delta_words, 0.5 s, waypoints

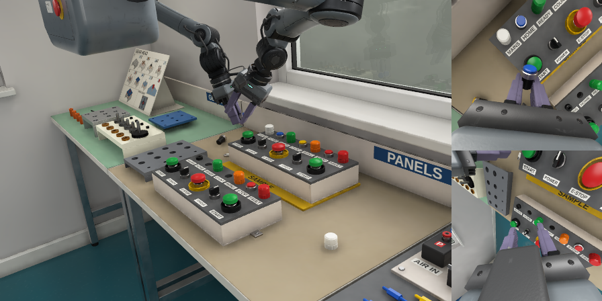R -6 380 1216, -50 83 25, 75 56 -35, 43. L -8 459 1407, 29 95 -15, -36 -3 -93, 20. Base. Camera 601, -4 37 93, 100 10 0

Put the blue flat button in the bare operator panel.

R left 5 down 15 away 10 tipaway 1 cw 1 tipleft 3 L left 28 up 17 near 117 tipnear 7 cw 4 tipright 18 close 20 B500500500
